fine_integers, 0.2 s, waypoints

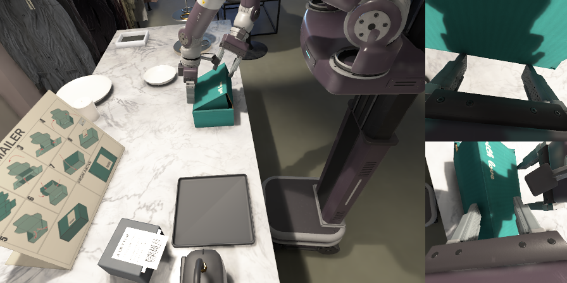R 411 -82 155, 42 50 -76, 85 8 52, 57. L 535 -27 97, 13 1 -99, -10 100 0, 93. Base. Camera 325 761 663, 13 -68 -73, -99 -10 -8
41138,-8223,15472,18193,22944,10815,5682,53486,-2665,9686,-1447,30045,47,9346,0,0,0

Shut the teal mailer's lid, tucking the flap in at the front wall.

41696,-8230,14303,18156,22907,10837,5599,53141,-2591,9041,-1462,30158,-3,9354,1,2,-3
